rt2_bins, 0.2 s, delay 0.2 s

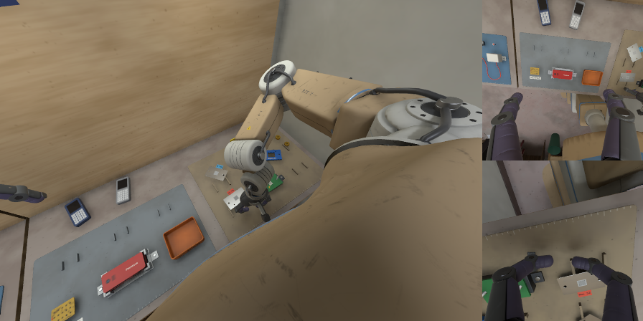R 192 -213 22, 0 0 -100, 38 93 0, 26, tips 0 -21 130, 0 21 131. L 358 199 372, 0 0 -100, 0 -100 0, 126, tips 0 75 146, 0 -74 147. Base. Head -42 54. Camera 72 -49 606, 43 -39 -82, -67 -75 0

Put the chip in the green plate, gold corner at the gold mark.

0 124 107 128 127 127 130 203 128 128 128 128 128 128 128 128 128 128 128 128 0 128 128 128 128 128 128 128 128 128 128 128
